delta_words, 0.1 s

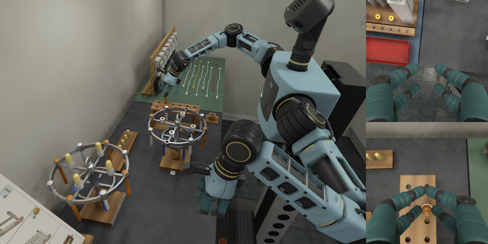R -83 640 1084, -42 91 7, 17 0 99, 0, tips 19 -9 128, 19 5 127, -19 15 130, -19 -16 131. L 82 502 317, -20 98 2, 7 -1 100, 23, tips 18 19 131, 19 -19 131, -19 -19 131, -19 20 131. Base. Camera 854, 3 61 79, 100 -4 0

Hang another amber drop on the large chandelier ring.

R up 47 tipaway 0t500501500i500499499m500489495r500512496 L right 0 open 1t500500500i500500500m500500500r500500500 B500500500
